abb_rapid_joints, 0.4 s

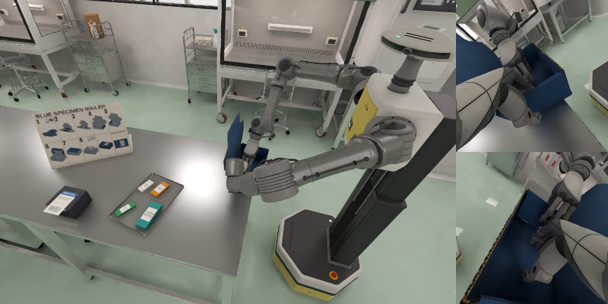R joints 80 40 -123 101 12 -5 67, 537 -21 18, 1 0 -100, 20 98 1, 63, tips 12 12 134, 24 91 135, 6 91 135, -11 94 131. L joints 74 53 -115 91 -20 23 79, 551 122 45, 0 -7 -100, 1 100 -7, 42, tips 14 -24 134, 25 -82 135, 6 -83 135, -11 -99 131. Torso joints 782. Base. Camera 427 873 894, 20 -72 -66, -96 -29 3
T_ROB_R: MoveAbsJ [80.0,39.5,-122.7,100.6,11.5,-5.3,66.6], vmax, fine, tool0;
T_ROB_R: g_MoveTo 62.8;
T_ROB_R: Set_thumb [12.3,12.4,133.7];
T_ROB_R: Set_index [24.4,91.2,135.3];
T_ROB_R: Set_middle [6.0,91.5,135.0];
T_ROB_R: Set_ring [-11.0,94.3,130.9];
T_ROB_L: MoveAbsJ [74.2,52.6,-115.0,90.6,-19.7,23.2,79.0], vmax, fine, tool0;
T_ROB_L: g_MoveTo 42.5;
T_ROB_L: Set_thumb [14.2,-23.9,133.6];
T_ROB_L: Set_index [24.8,-82.0,135.4];
T_ROB_L: Set_middle [6.4,-83.2,135.0];
T_ROB_L: Set_ring [-11.3,-98.7,131.1];
Set_torso [781.8];
Set_base [0.0,0.0,0.0];

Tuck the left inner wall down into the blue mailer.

T_ROB_R: MoveAbsJ [78.7,39.2,-122.4,99.5,11.1,-4.8,65.9], vmax, fine, tool0;
T_ROB_R: g_MoveTo 67.1;
T_ROB_R: Set_thumb [11.3,9.4,134.0];
T_ROB_R: Set_index [24.9,92.6,135.9];
T_ROB_R: Set_middle [6.3,92.3,134.8];
T_ROB_R: Set_ring [-11.0,94.1,130.9];
T_ROB_L: MoveAbsJ [72.5,51.6,-114.4,88.5,-19.3,23.6,77.7], vmax, fine, tool0;
T_ROB_L: g_MoveTo 30.3;
T_ROB_L: Set_thumb [14.5,-31.1,132.7];
T_ROB_L: Set_index [24.4,-74.5,134.4];
T_ROB_L: Set_middle [6.4,-77.8,135.0];
T_ROB_L: Set_ring [-11.3,-96.2,131.1];
Set_torso [780.9];
